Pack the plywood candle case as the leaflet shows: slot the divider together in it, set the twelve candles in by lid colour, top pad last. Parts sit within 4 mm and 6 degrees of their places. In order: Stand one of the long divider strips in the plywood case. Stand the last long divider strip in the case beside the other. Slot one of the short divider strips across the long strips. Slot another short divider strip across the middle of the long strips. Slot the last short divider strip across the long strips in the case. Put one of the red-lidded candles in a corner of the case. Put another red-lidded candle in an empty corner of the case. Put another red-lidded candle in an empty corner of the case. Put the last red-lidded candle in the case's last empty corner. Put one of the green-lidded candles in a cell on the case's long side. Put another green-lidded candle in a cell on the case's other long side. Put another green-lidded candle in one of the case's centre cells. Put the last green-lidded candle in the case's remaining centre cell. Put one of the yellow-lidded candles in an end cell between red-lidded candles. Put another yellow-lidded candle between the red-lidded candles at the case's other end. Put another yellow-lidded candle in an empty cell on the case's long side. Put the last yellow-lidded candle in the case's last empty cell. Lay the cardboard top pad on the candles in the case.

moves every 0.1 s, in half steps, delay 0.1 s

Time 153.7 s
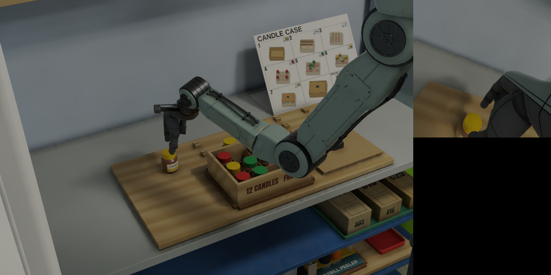C532 R460726608480598495478501597032t519521648i520591649m508553589r487548580e545683525

hold
hold
hold
hold
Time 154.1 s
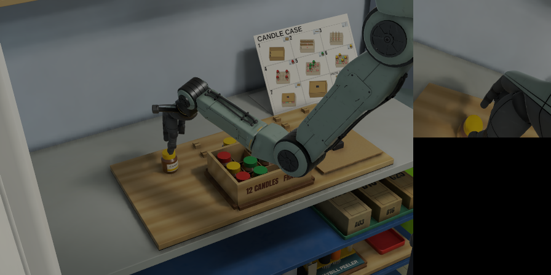C532 R459726608480598495479500598032t519521648i520591649m508553589r487548580e545683525

hold
R502500501
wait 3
R499510497t500502500i499498500
R500518496t500504500i500498500r500500499
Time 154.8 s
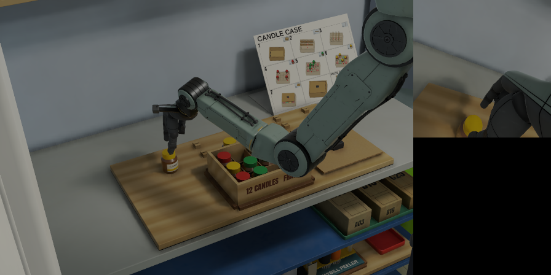C532 R459726608480598495479500598032t519521648i520591649m508553589r487548580e545683525

R500526496t500501500i500500501r500501500
R499528497t500503500i500498500
R501526498t500504500i500496500
R500518500i500495500
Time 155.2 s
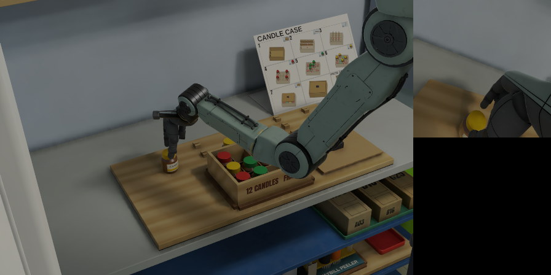C532 R459731607480598495479500598030t519523649i520590650m508553589r487549580e546683524

R500512500t500504500i500496500r500499500
Rt500504500i500496500
Ri500496500
Rt500504500i500501500
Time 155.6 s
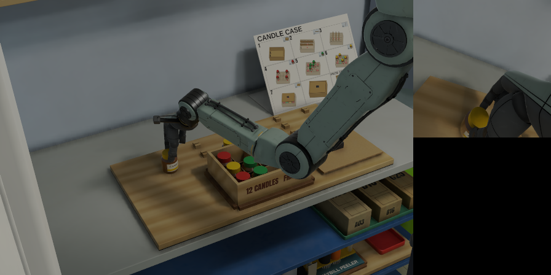C532 R459734608480598495479500598022t520528649i520585650m508553589r487548580e546683524

Rt500503499i500496499r500500499
Rt500509498i501490498m500500497r500500497
R500498500t501514497i502484497m500500496r500500496
R500488500
R500472500t501515497i502485497m500500496r500500496
R500444500m500500496
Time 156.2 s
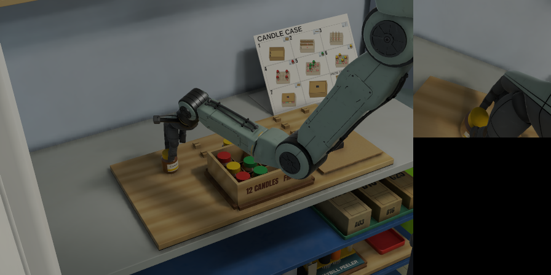C532 R459733607480598495479500598020t519529648i520583650m508553585r487548576e546684524

R504422500r500500497
R517412499500506500500m500500496r500501497
R534416495500516500500
R558440494500526500500m500500496r500501497
